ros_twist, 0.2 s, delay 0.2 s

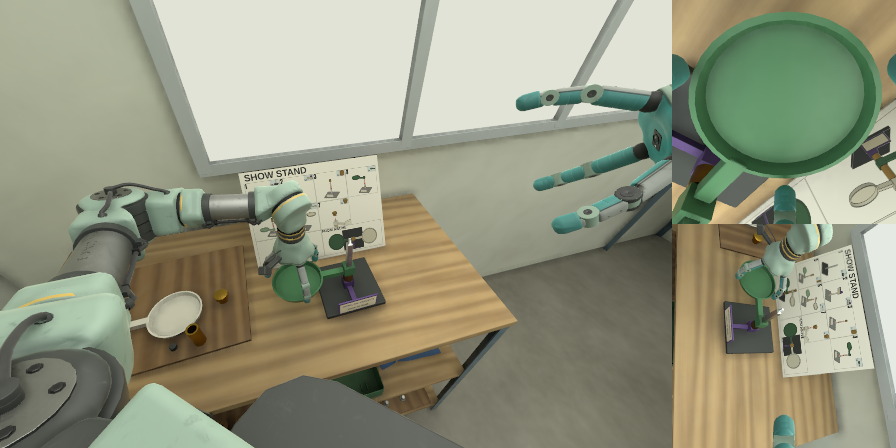R 465 -73 1352, -9 84 -54, 95 24 20, 142, tips 0 -82 147, 71 41 147, -71 41 147. L 443 307 956, 0 3 -100, -35 94 2, 132, tips 0 76 147, 62 -35 147, -64 -36 147. Base. Head 25 42. Camera 103 36 1519, 67 31 -67, 42 -91 0

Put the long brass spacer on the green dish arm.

right_twist: {linear: {x: 0.000, y: 0.000, z: 0.000}, angular: {x: 0.00, y: 0.00, z: 0.00}}
right_gripper: {position: 0.142}
right_thumb: {thumb_x: 0.000, thumb_y: 0.000, thumb_z: 0.000}
right_index: {index_x: 0.000, index_y: 0.000, index_z: 0.000}
right_middle: {middle_x: 0.000, middle_y: 0.000, middle_z: 0.000}
left_twist: {linear: {x: -0.001, y: 0.001, z: 0.002}, angular: {x: 0.00, y: 0.00, z: 0.00}}
left_gripper: {position: 0.141}
left_thumb: {thumb_x: 0.000, thumb_y: 0.000, thumb_z: 0.000}
left_index: {index_x: 0.000, index_y: 0.000, index_z: 0.000}
left_middle: {middle_x: 0.000, middle_y: 0.000, middle_z: 0.000}
cmd_vel: {linear: {x: 0.000, y: 0.000}, angular: {z: 0.00}}
head: {pan: 0.00, tilt: 0.00}
